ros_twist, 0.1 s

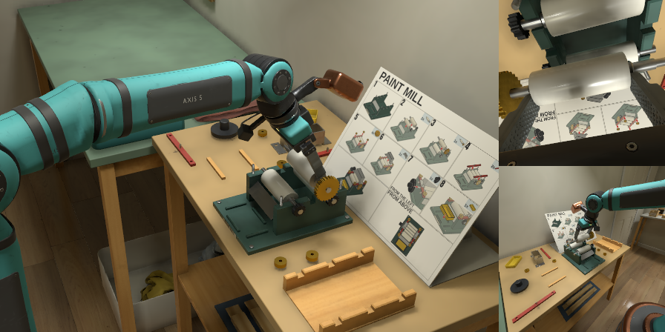R 649 287 158, 44 9 -89, -20 98 0, 100. Camera 280 -737 844, 20 81 -55, 97 -23 1

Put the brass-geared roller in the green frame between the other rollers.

twist: {linear: {x: -0.009, y: 0.015, z: -0.016}, angular: {x: 0.00, y: 0.00, z: 0.00}}
gripper: {position: 0.090}
